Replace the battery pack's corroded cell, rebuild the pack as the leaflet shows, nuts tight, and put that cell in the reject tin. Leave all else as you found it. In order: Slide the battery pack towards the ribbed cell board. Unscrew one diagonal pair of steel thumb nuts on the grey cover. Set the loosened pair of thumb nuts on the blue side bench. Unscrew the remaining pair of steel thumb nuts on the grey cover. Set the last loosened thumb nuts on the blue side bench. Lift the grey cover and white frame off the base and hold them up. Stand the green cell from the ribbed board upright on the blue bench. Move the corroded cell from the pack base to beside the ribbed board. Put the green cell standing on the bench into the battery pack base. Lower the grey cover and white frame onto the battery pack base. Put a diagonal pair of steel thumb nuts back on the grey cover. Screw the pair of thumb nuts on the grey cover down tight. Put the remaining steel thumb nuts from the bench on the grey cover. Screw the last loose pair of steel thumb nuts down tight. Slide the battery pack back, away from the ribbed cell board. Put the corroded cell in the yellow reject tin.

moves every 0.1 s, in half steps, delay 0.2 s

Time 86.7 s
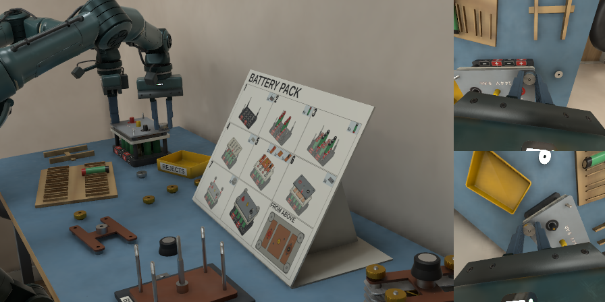C517 R449598629500600500401500487023e433524558 L414598653500600499473501596023e346535684

R499500502500382500500 L500500500502382501500
R499500502500376500500 L500500500501374503500e504490497
R497500501500376500500 L500500500499376502500
R497500501500376500500 L500500500500378500500
R497500501499374502500 L500500500500376500500e502488496
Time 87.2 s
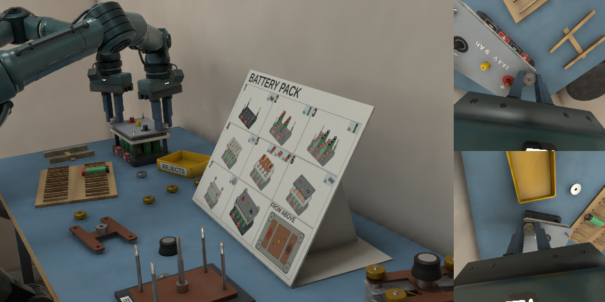C517 R450598629501600500456501410023e435528556 L414598653500600500405500531023e346534684

R497500501499376502500 L500500500499376502500
R497500501499378502500 L500500500499376502500
R497500501499376502500e503508495 L500500500499374502500
R497500501499376502500 L500500500499376502500
R497500501502376501500 L500500500499376502500e504488495
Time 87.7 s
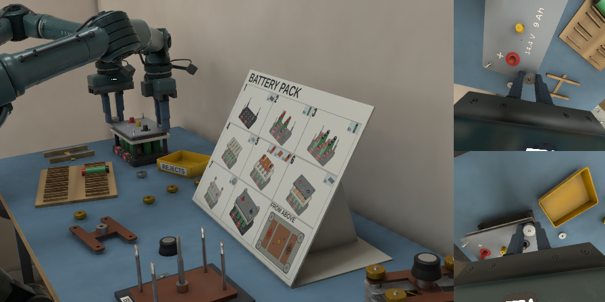C517 R450598629500600500562500422023e437531556 L414598653501600500431500427023e346531683

R498500499502374501500 L500500500499376502500
R498500499499376502500 L500500500499376502500
R498500499499376502500 L500500500499376502500e502488496
R498500499499376502500 L500500500499376502500
R498500499499376502500 L500500500497376501500
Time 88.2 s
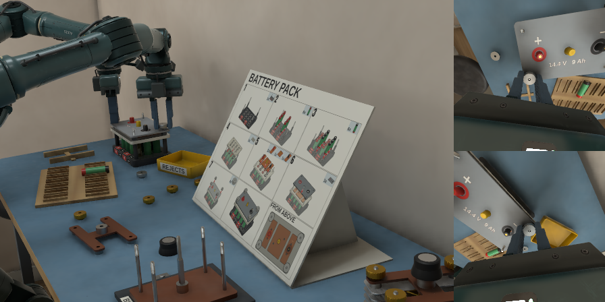C517 R450598629500600500597500522023e438534555 L414598653500600500536500407023e346529682

R498500499499376502500 L500500500499376502500e500486496
R498500499499374502500 L500500500500374500500
R498500499499376502500 L500500500500376500500
R498500499499376502500e500502500 L500500500499376502500
R498500499499376502500 L500500500499378502500
